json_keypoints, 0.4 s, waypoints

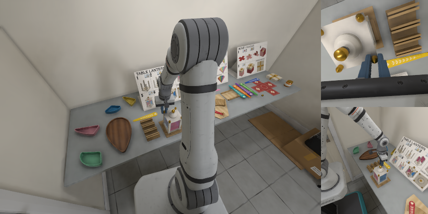R 497 -17 141, -1 0 -100, 6 100 0, 13. Base. Head -14 47. Camera 1 131 736, 66 -17 -73, -24 -97 0
{"arm": {"points": [497.7, -17.3, 260.6, 496.0, -33.6, 140.6, 498.0, -0.6, 140.7]}, "base": [0.0, 0.0, 0.000], "head": [-0.245, 0.820]}

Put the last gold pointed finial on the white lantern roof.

{"arm": {"points": [497.7, -16.2, 259.4, 485.1, -23.3, 139.4, 509.6, -8.4, 139.4]}, "base": [0.2, 0.0, 0.000]}
